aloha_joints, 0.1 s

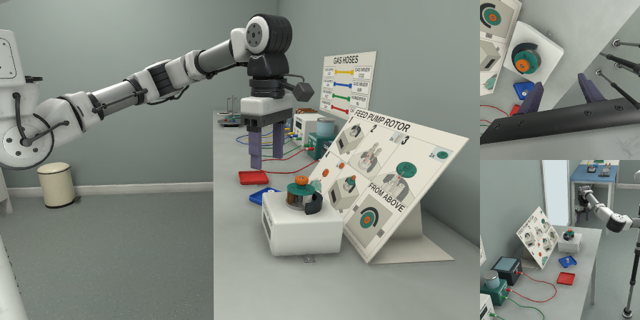R joints 4 104 74 103 75 101 -11, 497 -402 213, 3 -2 -100, -99 17 -3, 68. Torso joints 628. Camera 4 -609 382, 83 46 -31, 48 -88 1
[0.069, 1.807, 1.293, 1.802, 1.306, 1.768, -0.188, 0.62, 0.628]

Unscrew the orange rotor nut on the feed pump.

[0.101, 1.824, 1.381, 1.635, 1.320, 1.733, 0.048, 0.56, 0.627]
